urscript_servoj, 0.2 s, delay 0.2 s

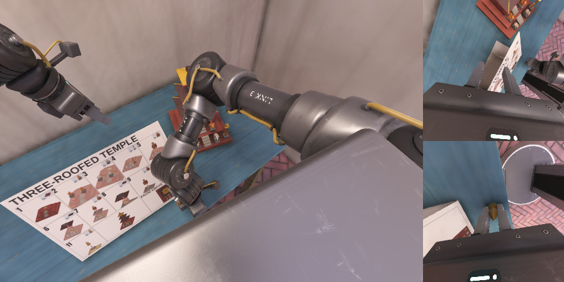R joints 76 -6 -128 115 -61 -27 110, 282 -45 23, 0 0 -100, -99 -13 0, 18. L joints 116 23 -108 111 -57 12 -65, 512 81 352, 12 -29 -95, -92 -40 0, 40. Torso joints 836. Base. Camera 111 -31 717, 47 -24 -85, -46 -89 0
servoj([1.3290, -0.0974, -2.2313, 1.9996, -1.0697, -0.4780, 1.9235]) # right
rq_move(214) # right
servoj([2.0203, 0.4089, -1.8911, 1.9417, -0.9874, 0.2124, -1.1338]) # left
rq_move(162) # left
set_torso([0.836])
set_base([0.000, 0.000, 0.0000])

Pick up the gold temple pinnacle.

servoj([1.3830, -0.0792, -2.2043, 2.0514, -1.0862, -0.4463, 1.9521]) # right
rq_move(237) # right
set_base([0.000, 0.000, -0.0004])
